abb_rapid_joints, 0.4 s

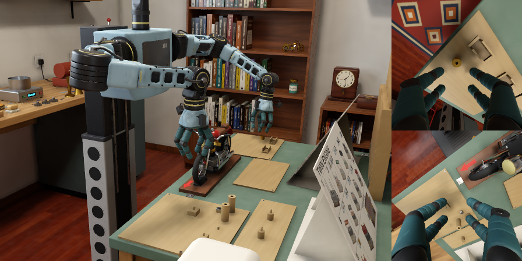R joints 95 67 -104 131 85 -82 6, 359 -236 966, 1 0 -100, 53 85 0, 34, tips 18 -25 131, 19 25 131, -19 25 131, -19 -25 131. L joints 82 80 -108 91 -84 69 -38, 390 444 865, -10 -10 -99, 71 -71 0, 44, tips 18 30 131, 19 -30 131, -19 -30 131, -19 30 131. Torso joints 739. Base. Camera 803 -1242 1370, -38 88 -29, 91 40 2
T_ROB_R: MoveAbsJ [95.5,67.4,-104.2,130.9,85.0,-82.4,5.6], vmax, fine, tool0;
T_ROB_R: g_MoveTo 33.9;
T_ROB_R: Set_thumb [18.5,-24.9,131.0];
T_ROB_R: Set_index [18.6,25.1,131.1];
T_ROB_R: Set_middle [-18.6,25.0,130.8];
T_ROB_R: Set_ring [-18.6,-25.2,130.9];
T_ROB_L: MoveAbsJ [82.2,80.3,-108.1,90.5,-83.5,69.1,-37.7], vmax, fine, tool0;
T_ROB_L: g_MoveTo 44.2;
T_ROB_L: Set_thumb [18.4,30.1,130.8];
T_ROB_L: Set_index [18.6,-30.3,131.0];
T_ROB_L: Set_middle [-18.6,-29.9,130.8];
T_ROB_L: Set_ring [-18.6,29.6,131.0];
Set_torso [738.6];
Set_base [0.0,0.0,0.0];

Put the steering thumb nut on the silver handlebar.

T_ROB_R: MoveAbsJ [95.5,67.4,-104.2,131.1,85.0,-82.4,5.8], vmax, fine, tool0;
T_ROB_R: Set_thumb [18.5,-24.8,131.0];
T_ROB_R: Set_index [18.6,25.3,131.0];
T_ROB_R: Set_middle [-18.6,25.2,130.8];
T_ROB_R: Set_ring [-18.6,-24.7,130.8];
T_ROB_L: MoveAbsJ [82.0,80.3,-108.3,90.6,-83.9,68.5,-37.5], vmax, fine, tool0;
T_ROB_L: Set_thumb [18.5,30.9,130.6];
T_ROB_L: Set_index [18.6,-30.8,131.2];
T_ROB_L: Set_middle [-18.6,-29.6,130.7];
T_ROB_L: Set_ring [-18.6,29.4,131.1];
Set_base [0.2,-0.1,0.0];
